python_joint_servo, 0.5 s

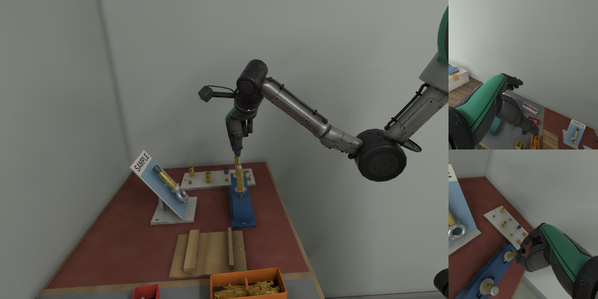R joints 26 14 10 105 -27 -111 52, 466 -443 154, 0 -1 -100, 18 -98 1, 8, tips 16 32 124, 15 64 125, 7 45 70, -10 41 62, -21 40 56. L joints 100 52 -38 131 71 -102 117, 393 118 569, 49 -63 -60, -82 -56 -8, 96, tips 15 12 123, 21 -106 124, 4 -106 125, -13 -107 122, -28 -104 102. Torso joints 308. Base. Camera 531 255 398, -4 -94 -33, -100 7 -7
right.servo_j([0.461, 0.251, 0.180, 1.828, -0.466, -1.938, 0.901])
right.gripper.move(0.008)
right.move_thumb(0.016, 0.032, 0.124)
right.move_index(0.015, 0.064, 0.125)
right.move_middle(0.007, 0.045, 0.070)
right.move_ring(-0.010, 0.041, 0.062)
right.move_little(-0.021, 0.040, 0.056)
left.servo_j([1.738, 0.916, -0.656, 2.284, 1.234, -1.778, 2.041])
left.gripper.move(0.096)
left.move_thumb(0.015, 0.012, 0.123)
left.move_index(0.021, -0.106, 0.124)
left.move_middle(0.004, -0.106, 0.125)
left.move_ring(-0.013, -0.107, 0.122)
left.move_little(-0.028, -0.104, 0.102)
torso.move(0.308)
base.move(0.000, 0.000, 0.000)

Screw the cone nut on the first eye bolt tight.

right.servo_j([0.461, 0.251, 0.180, 1.827, -0.465, -1.937, 0.902])
right.gripper.move(0.000)
right.move_thumb(0.002, 0.038, 0.124)
right.move_index(0.029, 0.060, 0.126)
